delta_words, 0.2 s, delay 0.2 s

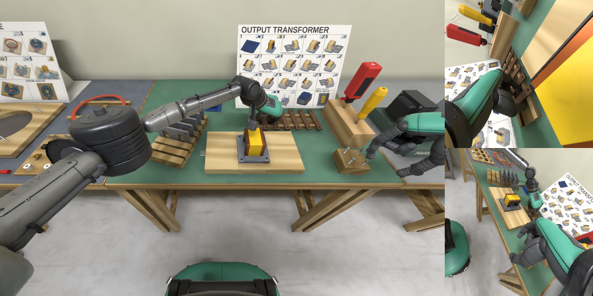R 337 279 191, -13 99 -11, -65 0 76, 25, tips 15 19 124, 15 75 125, 6 43 74, -10 40 66, -21 39 60. L 165 423 480, -1 91 42, -100 0 -2, 13, tips 15 -27 124, 15 -67 125, 6 -44 74, -10 -40 66, -21 -39 60. Base. Head 0 42. Camera 447, 0 77 63, 100 0 0

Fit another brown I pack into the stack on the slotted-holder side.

R right 0 close 1t500500500i500500500m500500500r500500499l500500500 L right 0 close 10t500492500i500506500m500500499l500500500 B500500500
